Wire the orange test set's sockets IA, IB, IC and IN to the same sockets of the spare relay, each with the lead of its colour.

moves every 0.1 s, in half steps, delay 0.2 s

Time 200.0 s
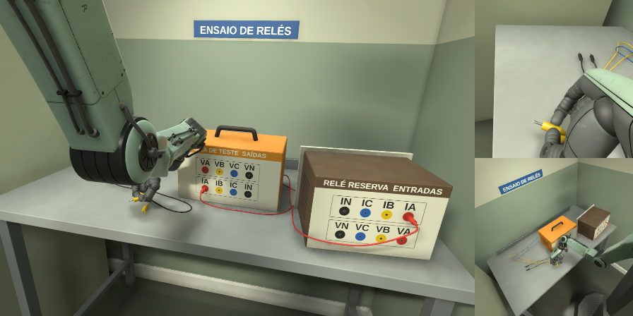C518 R432592429473590466437510577000t523542628i525565630m508553576r487550568e456528345

R544482495490552495500t502523486i505478484
R544484495490550495500
R544482495488550493500t502525486i505476484
R544482497490552493500t502525485
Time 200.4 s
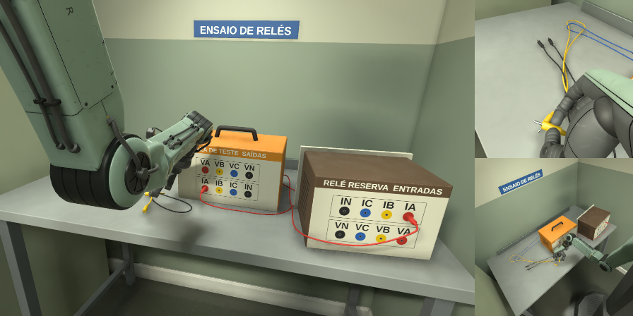C518 R442588428464589471472520594000t524542628i525565630m508554576r487552568e456532334

R544484497492552494500
R546486495492552494500
R546486497490552495500
R546486497490550495500
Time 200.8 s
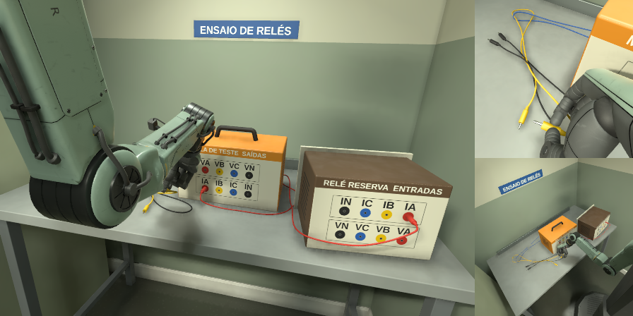C518 R452584428457588480512527595000t524542629i525565631m508554576r487552568e455534327

R544488497492550494500
R544492495492552494500
R544496495492552494500
R544498497492552494500i505476482
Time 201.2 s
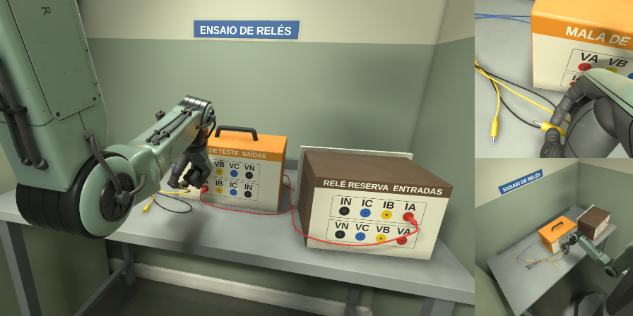C518 R462581427455589492549532581000t524542629i525565631m508554576r487552568e454534323

R544500497492552494500
R544504497494552494500
R544510499494552494500
R542514499492552494500
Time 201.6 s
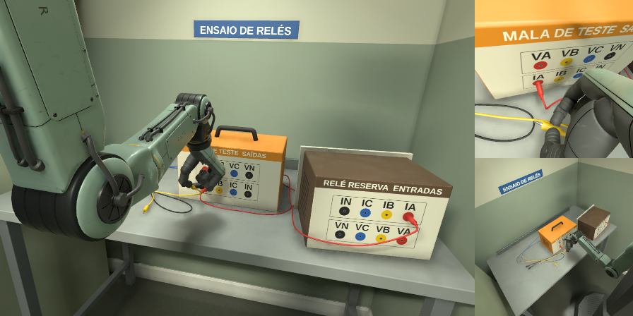C518 R472581427457590505577534553000t524542629i525565631m508554576r487552568e454534322

R540516500492552494500
R540520500492552494500
R536522504494552492500
R534526504494552492500
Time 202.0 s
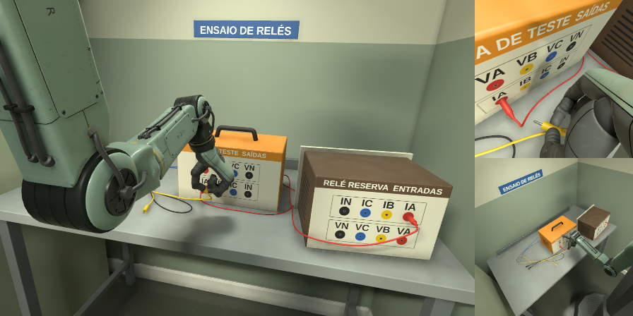C518 R482584427464592516593533516000t524542629i525565631m508554576r487552568e454534325

R530528504494548492500
R524526503494542492500
R509520511496530494500
R484514527
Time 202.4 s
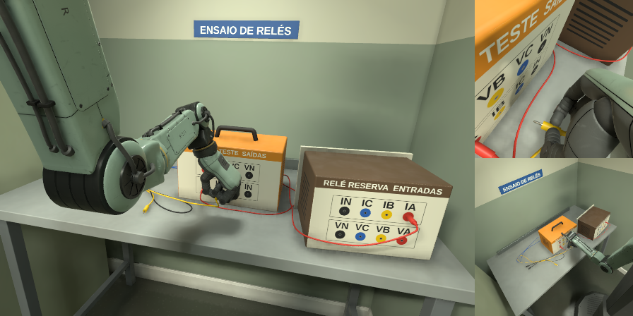C518 R489590428476595523594528479000t524542629i525565631m508554576r487552568e455532332

R472508538t502523486i505477483r500500499
R476504535t501520489i504481487m500500498
R485502523t500515492i503484490r500501498
R495500510500500500500t500512494i503488492
